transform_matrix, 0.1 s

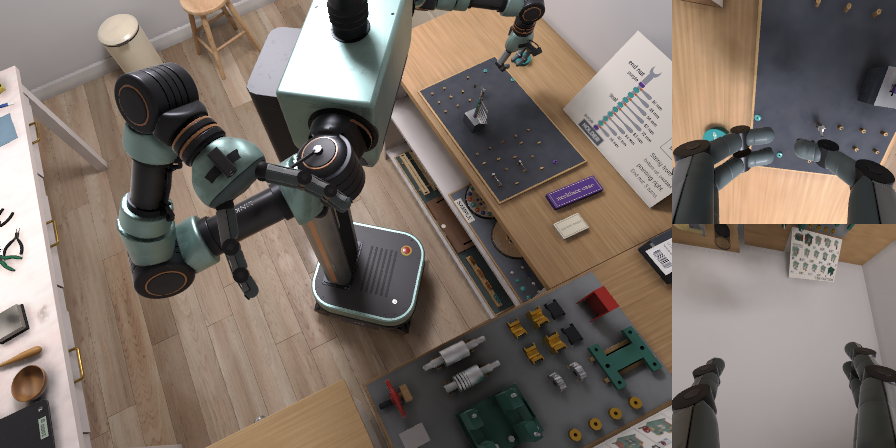R 102 -430 1647, 79 -46 -39, 52 85 5, 126, tips 0 -75 146, 12 74 147, -12 74 147. L 386 556 952, -1 1 -100, -70 -71 0, 18, tips 0 18 129, 12 -17 131, -12 -17 131. Base. Camera 262 -595 2130, -22 37 -90, 96 26 -12
right matrix: -0.310 0.522 0.795 0.102 0.247 0.851 -0.463 -0.430 -0.918 0.053 -0.393 1.647; gripper: 0.126; thumb: 0.000 -0.075 0.146; index: 0.012 0.074 0.147; middle: -0.012 0.074 0.147
left matrix: 0.714 -0.700 -0.009 0.386 -0.700 -0.714 0.008 0.556 -0.012 0.000 -1.000 0.952; gripper: 0.018; thumb: 0.000 0.018 0.129; index: 0.012 -0.017 0.131; middle: -0.012 -0.017 0.131
base: 0.000 0.000 0.000

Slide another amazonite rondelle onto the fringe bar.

right matrix: -0.310 0.522 0.795 0.103 0.247 0.851 -0.463 -0.430 -0.918 0.053 -0.393 1.647
left matrix: 0.761 -0.648 0.003 0.399 -0.648 -0.761 0.005 0.590 -0.001 -0.005 -1.000 0.921; index: 0.012 -0.017 0.130
